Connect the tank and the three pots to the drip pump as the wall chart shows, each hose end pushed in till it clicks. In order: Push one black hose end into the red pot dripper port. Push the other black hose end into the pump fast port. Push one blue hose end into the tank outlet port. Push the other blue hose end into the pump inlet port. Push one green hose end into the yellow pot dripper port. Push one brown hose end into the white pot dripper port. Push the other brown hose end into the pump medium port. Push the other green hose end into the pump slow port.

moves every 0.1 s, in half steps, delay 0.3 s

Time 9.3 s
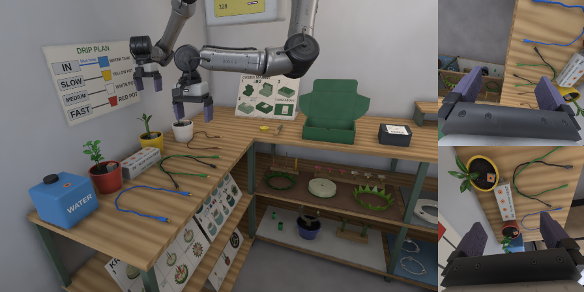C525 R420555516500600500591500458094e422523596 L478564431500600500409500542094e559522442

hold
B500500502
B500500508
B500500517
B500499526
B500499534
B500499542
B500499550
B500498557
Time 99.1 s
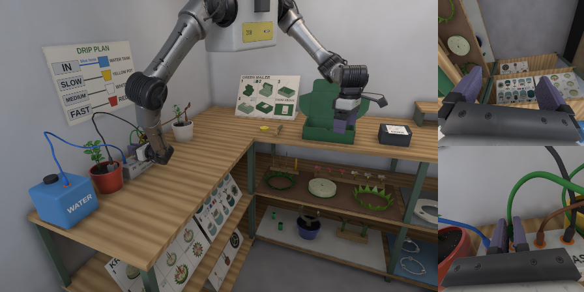C525 R393614495410501543543500590012e442540438 L610589457500600500431500428094e626548537

R500506500
R500510500
R499512502500498500500
R499512502
R500516500
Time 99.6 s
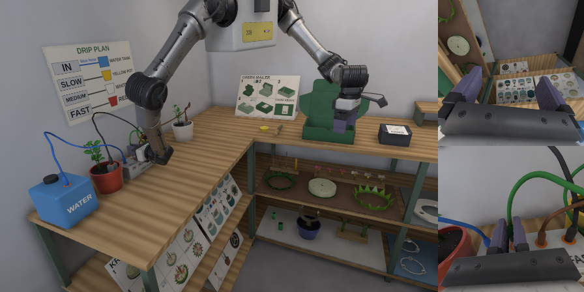C525 R393614494409501543543500591012e442541439 L610589457500600500431500428094e626548537

R504522500499500497500
R508526501498500495500
R510532502497500492500
R513532501
R514534502497502492500
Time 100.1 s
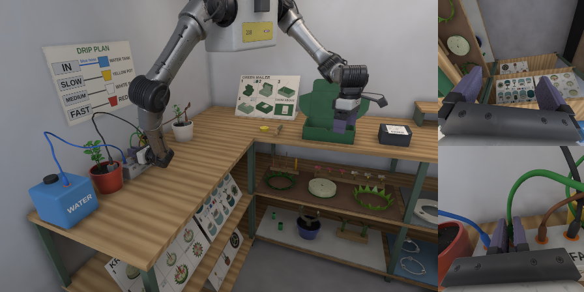C525 R392618495409501542542500591012e443543441 L610589457500600500431500428094e626548537

R508516501500500496500
R502504501501500498500
R502498501
R502496501e505496493
hold
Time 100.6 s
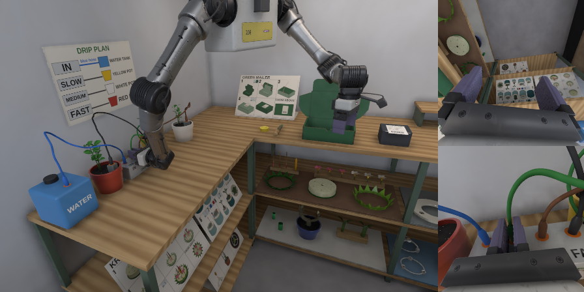C525 R392619494409500542542500591012e444545442 L609589457500600500431500428094e626548537

hold
hold
R502496501500500500518
hold
hold
hold
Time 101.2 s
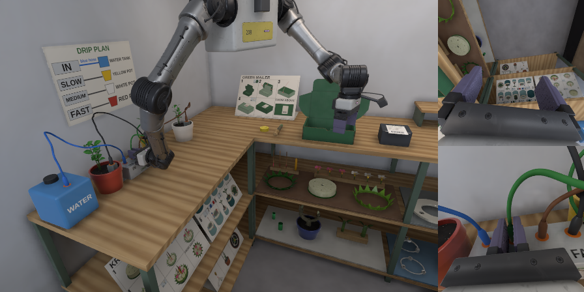C525 R392619495409501542542500591012e444545442 L610589457500600500431500428094e626547537

hold
hold
R503500499
R516494492
R535490484
R561482473498500495500
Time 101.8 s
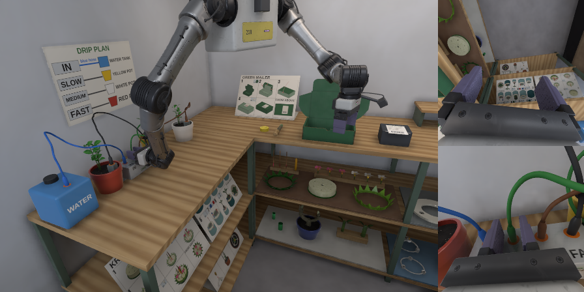C525 R393619495409501542542500591030e444545441 L610589457500600500431500428094e626547537

R577476464494500489500
R583466460493500486500
R580458462493502484500
R577448464495502485500
R572444467495500487500
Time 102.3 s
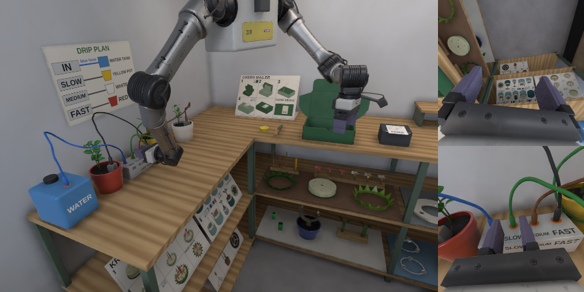C525 R406614488409507541542500591030e445539434 L610589457500600500431500428094e626547537

R561446473496500490500
R548452478495500491500
R527470487
R510488496
hold
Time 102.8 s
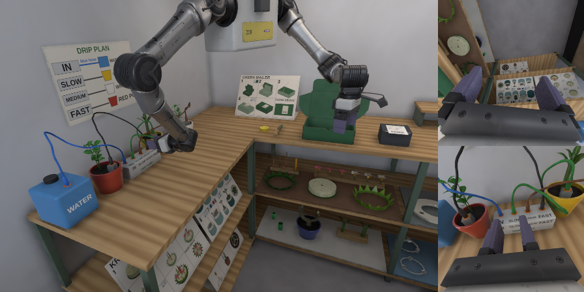C525 R424601480411520541542500591030e443524424 L610589457500600500431500428094e626547537

hold
hold
hold
hold
hold
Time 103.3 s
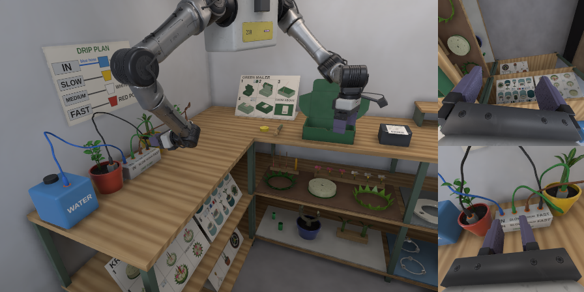C525 R427598479411522541542500591030e442520423 L610589457500600500431500428094e626547537

hold
hold
hold
hold
hold
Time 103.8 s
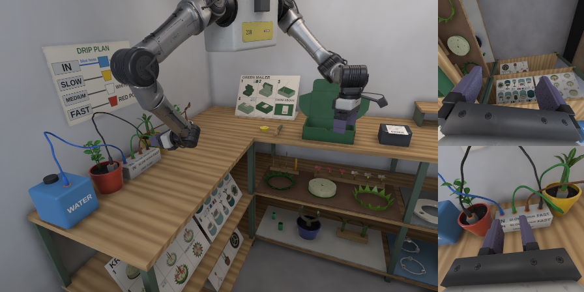C525 R427598479411521541542500591030e442521423 L610589457500600500431500428094e626547537

hold
hold
hold
hold
hold
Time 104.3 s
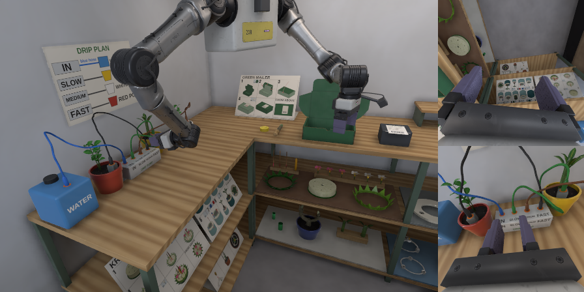C525 R427599479411521541542500591030e442521423 L610589457500600500431500428094e626547537

done
